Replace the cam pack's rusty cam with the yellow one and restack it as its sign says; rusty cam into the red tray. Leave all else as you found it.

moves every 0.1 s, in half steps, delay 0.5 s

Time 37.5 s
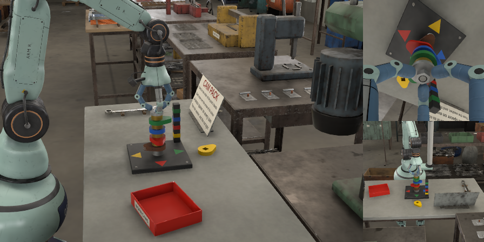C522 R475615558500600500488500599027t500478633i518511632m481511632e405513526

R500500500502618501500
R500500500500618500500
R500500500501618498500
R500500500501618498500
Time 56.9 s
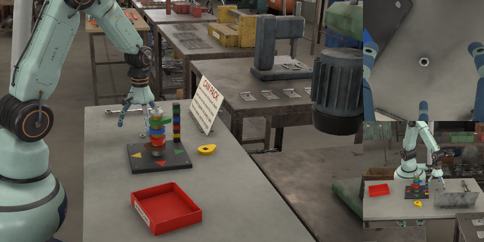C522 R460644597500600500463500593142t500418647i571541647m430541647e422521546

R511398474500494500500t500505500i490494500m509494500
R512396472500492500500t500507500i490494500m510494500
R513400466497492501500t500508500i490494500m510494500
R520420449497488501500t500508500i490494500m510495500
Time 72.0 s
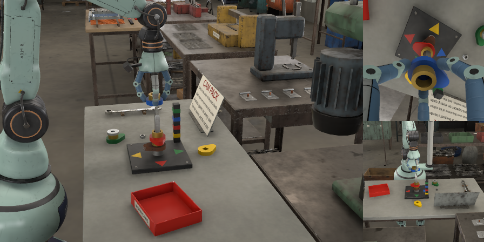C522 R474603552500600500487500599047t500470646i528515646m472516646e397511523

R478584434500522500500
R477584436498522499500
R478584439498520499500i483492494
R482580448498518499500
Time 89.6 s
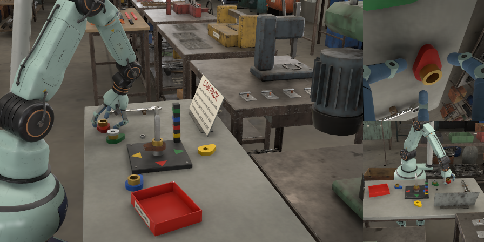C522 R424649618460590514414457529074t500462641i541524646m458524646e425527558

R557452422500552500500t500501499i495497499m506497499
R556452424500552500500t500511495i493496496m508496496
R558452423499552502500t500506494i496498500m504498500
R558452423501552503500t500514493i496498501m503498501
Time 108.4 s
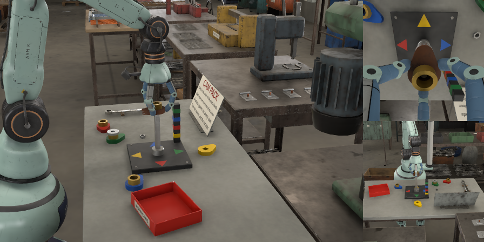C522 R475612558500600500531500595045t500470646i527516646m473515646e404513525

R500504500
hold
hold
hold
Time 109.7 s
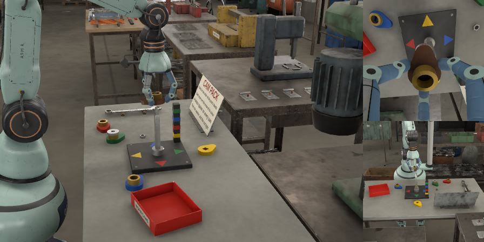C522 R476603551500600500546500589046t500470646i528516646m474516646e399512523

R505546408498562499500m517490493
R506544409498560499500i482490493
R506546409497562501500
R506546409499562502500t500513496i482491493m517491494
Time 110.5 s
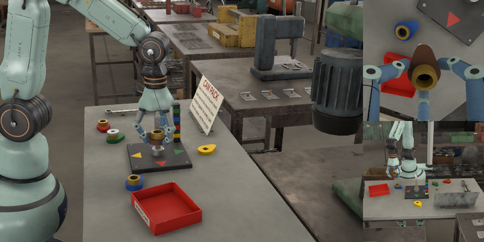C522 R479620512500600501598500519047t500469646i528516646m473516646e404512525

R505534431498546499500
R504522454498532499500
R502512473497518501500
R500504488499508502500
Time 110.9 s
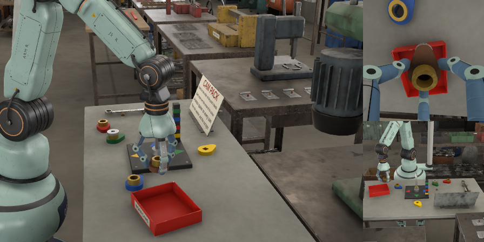C522 R480630493500600501596501474047t500469646i528516646m473516646e415515521

R499500497500502500500
hold
hold
hold
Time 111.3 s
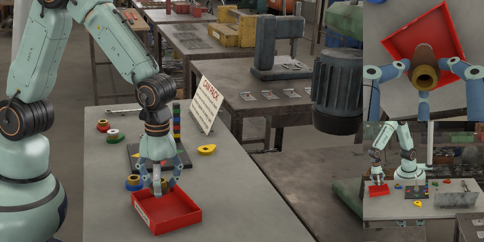C522 R481637480500600500584500446047t500470646i528516646m473516646e423519515

R502508501501500498500
R503522502502500497500
R503542502504500498500
R502556501504500498500
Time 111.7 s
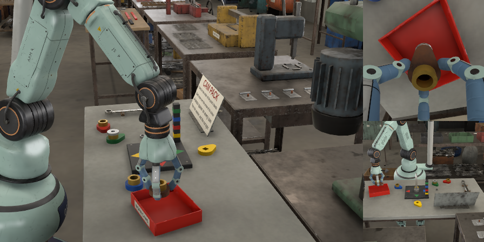C522 R481637479500600500583500444047t500470646i528516646m473516646e424519514

R502552501502498497500
R500536500
R499522502
R499516502
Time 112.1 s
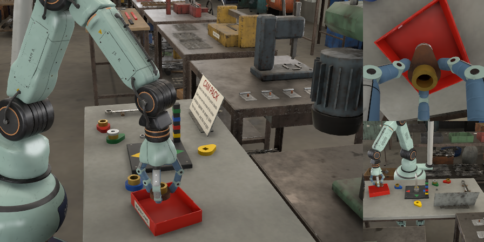C522 R481641480501600501583499444047t500470646i528516646m473516646e425520514

hold
hold
hold
R500504500t500506498i491495497m508495497
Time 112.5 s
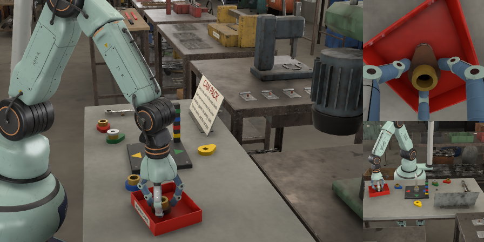C522 R481651480503600502583499445047t500469646i528516646m473516646e432523510

R500504500502498501500t500501500i499500500m501500500
Rt500498500i502501500m498501500
R498502499t500496500i503502500m497502500
R500494500499500502500
R502484501496502502500
R502476501496502502500
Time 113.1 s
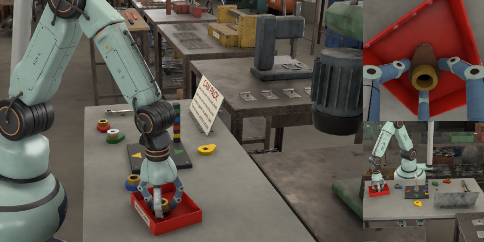C522 R482652480503600502583499445047t500469646i528516646m473516646e433524510

R502476501t500499500i499499500
R502486501499500502500m499500500
R500496500
hold
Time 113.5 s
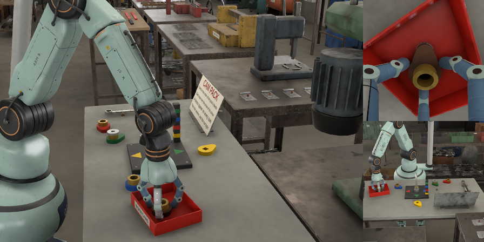C522 R482652480502600502584500446054t500466646i531518647m471517646e433524510

hold
Rt500505500i496498500m503498500
hold
Ri496498500
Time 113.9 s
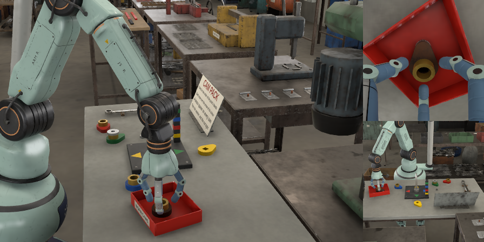C522 R482647480500600500583500445055t500465646i531518646m470518646e431522512

Rt500505500i496498500m503498501
Rt500505500i496498500m503498501
Ri496498500m503498500
Rt500505500i496498500m505497500
Rt500505500i496498500m505497500
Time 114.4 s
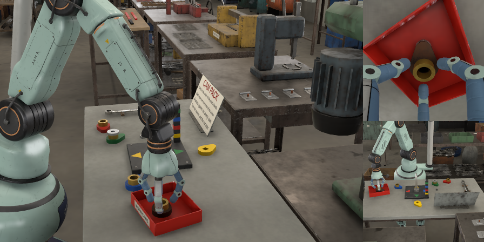C522 R482647480500600500583500445048t500469646i528516646m472516646e431522512

Ri496497500
Rt500505500i496497500m505498500
Rt500499500i501500500m505497500
Rt500502499i497498499m504498499
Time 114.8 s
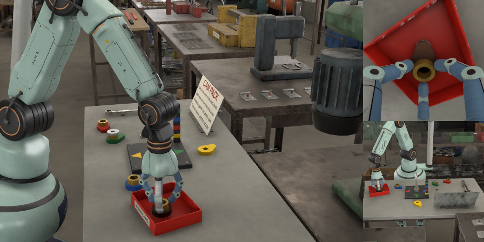C522 R482647480500600500583500445039t500474646i524514646m475514647e431522512

Rt500506497i491495496m508495496
Rt500509496i488494495m509495495
R500496500
R500490500t500508497
R500478500
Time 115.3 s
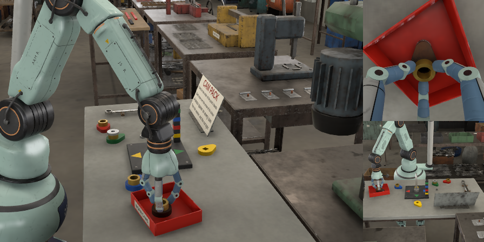C522 R482647480500600500583500445032t500477647i521513647m479512647e430522512

R500466500i490493495
R500462500
R500470500t500508497i489492495m510495496
R500482500t500509497i487492494m511494495
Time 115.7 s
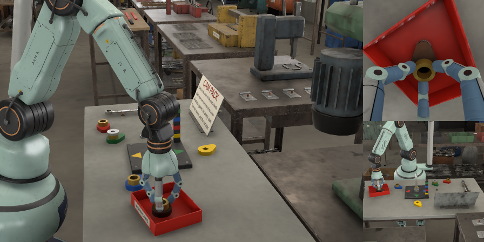C522 R482647480500600500583500445029t500478646i521512647m481511646e430522512

Rt500511496i486491493m512493494
R500498500
hold
hold
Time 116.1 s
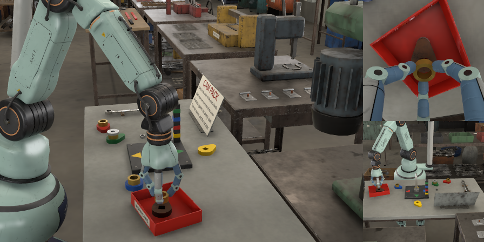C522 R482641480500600500583500445029t500478646i521512646m481511646e427520514

R505498512500502500500
R511494529500504500500
R522490554500506500500
R529486577500508500500
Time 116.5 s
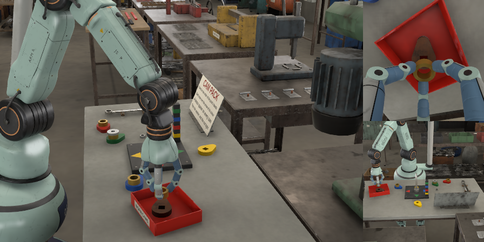C522 R482639480500600500583500445029t500479646i521512646m481511646e425520514

R536484594500510500500
R538482603501512498500
R539482604501512498500
R540480606503512499500
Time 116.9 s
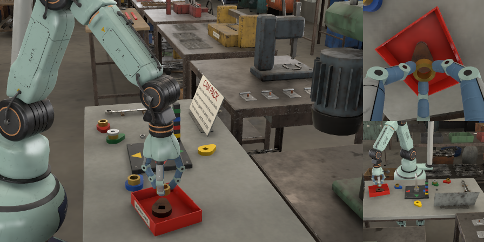C522 R483638484500600500582500443029t500479646i521512646m481511646e425519515

R539482604502512501500
R539482604503512499500
R538482605503512499500
R538480605503512499500
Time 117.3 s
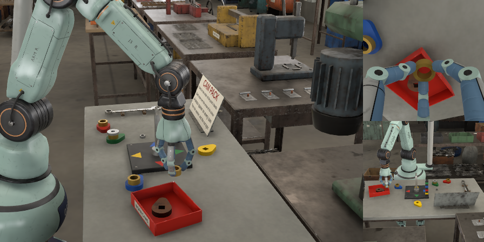C522 R491634505500600499578500437029t500478646i521512646m481511646e424519520

R540482602501512498500
R540484602500512500500
R539492604502512501500
R535504599503512499500
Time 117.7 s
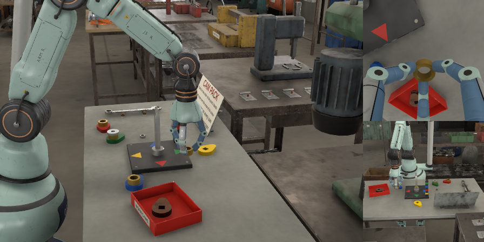C522 R500630527500600500572500430029t500479646i521512646m481511646e427520525

R530530580501510498500m512494495
R524548562501506498500
R515548541503504499500
R507534520
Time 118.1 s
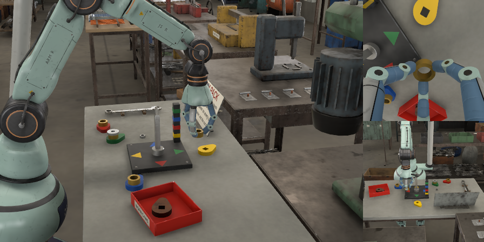C522 R508626549500600499565500424029t500479646i521512646m481511646e432523531

R503516506
hold
hold
R500500500
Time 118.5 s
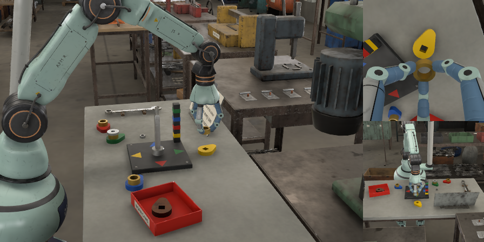C522 R514634566500600499560500420029t500479646i521512646m481511646e441530539

hold
R500508500
R500518500
R500532500
R498542499
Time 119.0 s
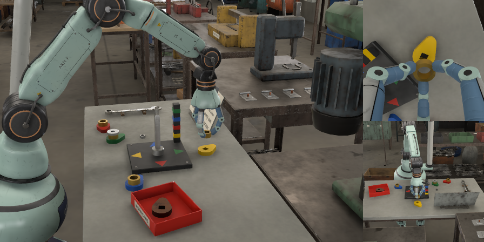C522 R515637567500600500560500420029t500479646i521512646m481511646e444533540

R498540499
R500530500
R500520500
R500514500
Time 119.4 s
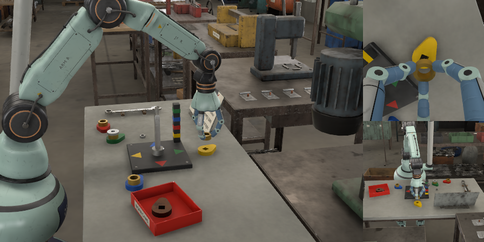C522 R515640567500600500560500420029t500479646i521512646m481511646e444533540

R500508500
R500502500
hold
hold
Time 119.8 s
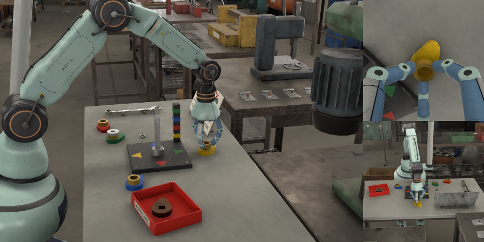C522 R515647567500600500560500420029t500479646i521512646m481511646e447536541

Rt500505498i493495497m506497498
R500500500500498500500t500499500i499500500m501500500
Rt500498500i502501500m498501500
Rt500496500i503502500m496502500
R500496500t500491500i507504500m492504500
R500488500500502500500t500491500i507504500m493504500
R500474500t500494500i504502500
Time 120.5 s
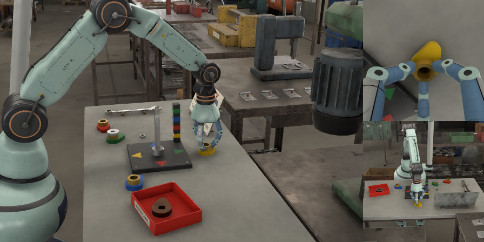C522 R515649567500600500560500420029t500479646i521512646m481511646e448537542

R499466502
R499470502
R500480500
hold
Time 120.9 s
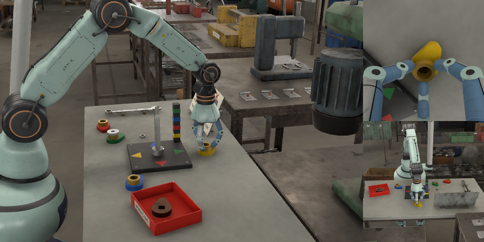C522 R515648567500600500560500420038t500474646i524514647m477513646e448536541

R500498500
hold
R500500500
hold
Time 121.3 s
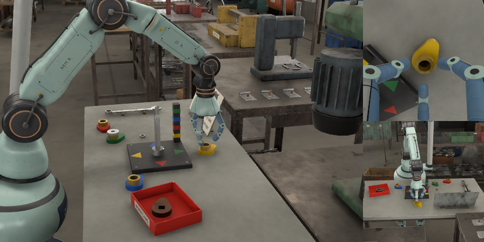C522 R515642567500600501560500420049t500468646i528516647m472516646e445534541

Rt500493502i506503502m494504502
Rt500478504i519511504m480512504
Rt500463503i534520502m466520502
Rt500458498i536521498m464521498
Rt500472496i526515496m474515496
Rt500485496
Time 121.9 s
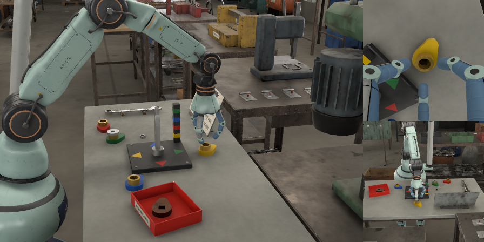C522 R515641567500600500560500420049t500468646i528516647m472516646e445534541

hold
hold
hold
hold
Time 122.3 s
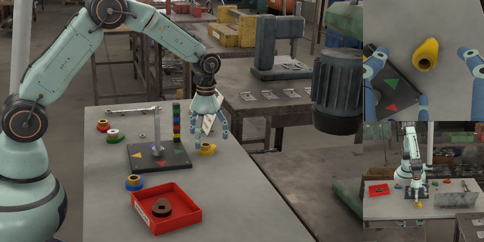C522 R515641567500600500560500420129t500427649i563536649m437536649e445534541

R500488500498498499500t500513501i490494500m510494500
R500470500498496499500
R500444500498490499500t500512500i491495499m509495499
R501422498498486499500t500507499i492496499m508495499
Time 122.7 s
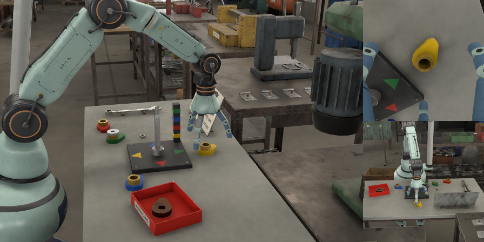C522 R515641567500600500560500420142t500418646i571541647m429541647e445534541

R501404498498484499500t500505499i491495499m509495499
R500396500498480499500t500504500i490494500m510494500
R500406500498470499500t500505500i489494500m511494500
R502424501497458498500t500507500i489494500m511493500
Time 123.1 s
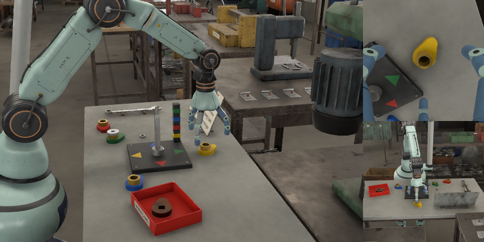C522 R515637567501600500561499421126t500429647i561535647m438536647e444533540

R502452501494436494500t500508500i489494500m511494500
R503476499494414490500t500508500i490494497m511494497
R503496499495402488500t500508500i490494493m511494493
R504504498497400489500t500509500i490494490m511494489
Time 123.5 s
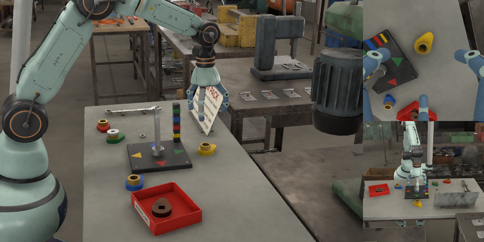C522 R515616567502600499572498431106t500436647i551530646m449530646e437527538

R504508498500396488500t500509500i489494489m511494489
R504508498503394488500t500512495i490494493m510494493
R503508495506396490500t500512491i491494496m509494497
R503510495507398492500t500512488i492495498m509495499
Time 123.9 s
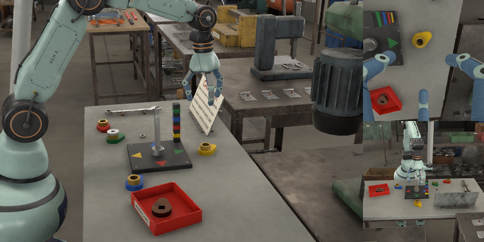C522 R515607567509600498597491477080t500445647i538522645m462522645e433524537

R506508497508396493500t500512490m505497499
R506510497510396494500t500510494i495497499m505497499
R506518497512396495500t500507498i495498500m504497500
R506528497513396498500t500505499i496498500
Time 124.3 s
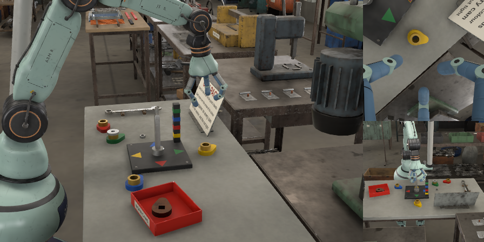C522 R516609567515598509584482551051t500458644i526515634m475515634e429522534

R508548498512396500500t500505500m502499500
R508568498512396503500t500507500
R509582501510396506500
R508588502509396508500t500502500
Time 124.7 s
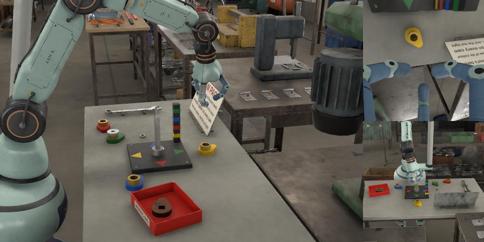C522 R517611567506596526525474593030t500472633i519510632m482510633e432523532

R505582503508406507500t500501499i496498498m504498498
R503570502505418507500t500500499i499500500m501500500
R503550499503442506500t500503499i497498498m504498498
R502530501502466504500t500502501i502501501m498501501
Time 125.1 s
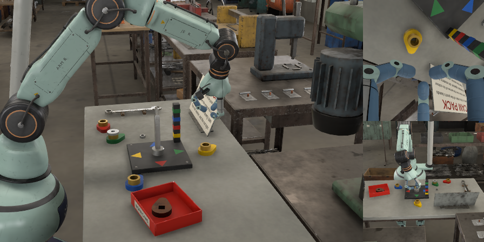C522 R518622566482593531454464582022t500479633i515509632m485509633e446533532

R500512500502484501500t500501501
hold
hold
R500502500498500499500i491495502m508495502
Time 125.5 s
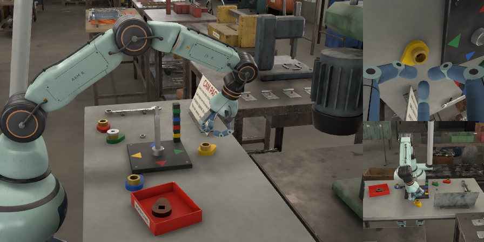C522 R519638566460590516417457535018t500481632i513508632m487508632e462552538

Ri511506507m489506507
R500500500500500500500i518510508m482510508
Ri519511508m481511508
Ri516509505m484509505
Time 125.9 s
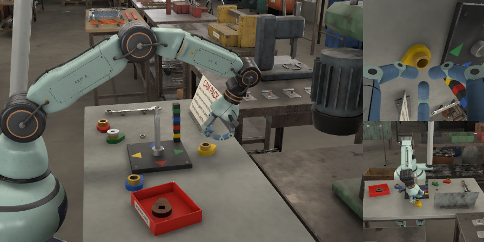C522 R519640566458590513414456526019t500483633i515509632m485509633e465557539

Ri511507504m489507504
Ri510506504m490506504
Ri507504503m493504503
hold
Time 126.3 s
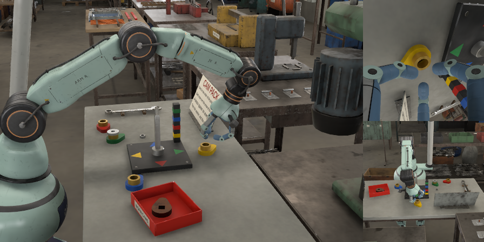C522 R519641566458590513414456526034t500482633i525514640m475514640e465556540

hold
hold
hold
R502510501
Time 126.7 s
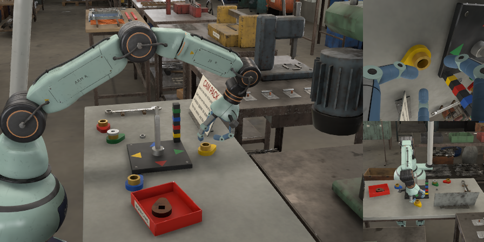C522 R519641566458590513414456526056t500483633i539523646m461523646e465556540

R503520502
R503534502500498500500
R502542501
R500540500
